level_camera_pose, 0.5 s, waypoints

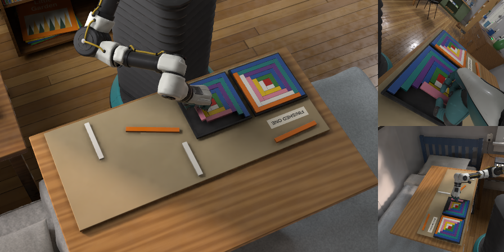R 93 1515 977, 0 100 0, 91 -1 42, 5, tips 18 32 107, 18 59 108, 6 45 62, -10 42 56, -22 42 51. Base. Camera 1563, 4 86 51, 100 -4 0
R523879494500600500591499542005t500500500i500500500m500500500r500500500l500500500 B500500500

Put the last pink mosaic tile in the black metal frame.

R523881494500600500591500542000t501507497i501493497m500499501
